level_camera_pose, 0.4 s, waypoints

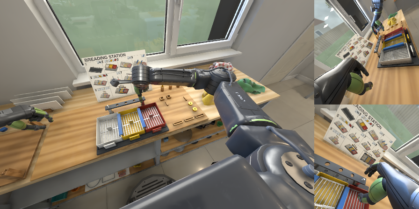R -93 410 428, 0 100 1, -21 -1 98, 60, tips 15 10 124, 24 85 125, 6 85 125, -10 40 66, -21 39 59. L -474 390 235, 14 97 21, -55 25 -80, 9, tips 15 -30 125, 16 -64 125, 6 -43 74, -10 -40 66, -21 -39 60. Base. Camera 1370, 0 75 66, 100 0 0
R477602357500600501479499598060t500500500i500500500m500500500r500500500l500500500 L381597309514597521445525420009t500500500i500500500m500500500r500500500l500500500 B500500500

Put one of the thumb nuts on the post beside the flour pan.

R510603359501600500501500600042t500509500i500489500m500490500 L381598309514597521445525420009m500500499
